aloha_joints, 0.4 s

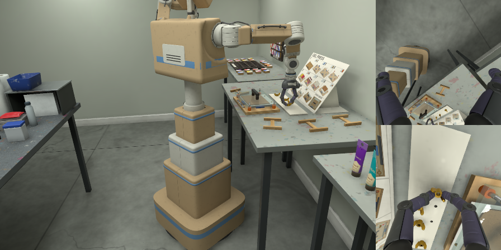R joints 92 40 -123 83 -58 5 -20, 418 -366 855, 0 0 -100, -89 45 0, 12, tips 0 -15 145, 0 14 146. L joints 142 44 -140 90 -81 35 -46, 391 429 1130, 0 0 -100, 98 18 0, 126, tips 0 101 127, 0 -103 129. Torso joints 559. Base. Camera -983 -1182 1412, 57 72 -40, 77 -64 -6
[2.483, 0.760, -2.444, 1.572, -1.412, 0.604, -0.807, 1.00, 0.000, 0.101, 0.127, 0.000, -0.103, 0.129, 1.612, 0.702, -2.154, 1.442, -1.009, 0.088, -0.345, 0.09, 0.000, -0.015, 0.145, 0.000, 0.014, 0.146, 0.559, 0.000, 0.000, 0.000]

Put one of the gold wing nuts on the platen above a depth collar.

[2.483, 0.761, -2.444, 1.573, -1.412, 0.603, -0.807, 1.00, 0.000, 0.102, 0.126, 0.000, -0.103, 0.129, 1.841, 0.777, -2.140, 1.662, -1.170, 0.150, -0.304, 0.00, 0.000, -0.009, 0.144, 0.000, 0.005, 0.143, 0.559, 0.000, 0.000, 0.000]
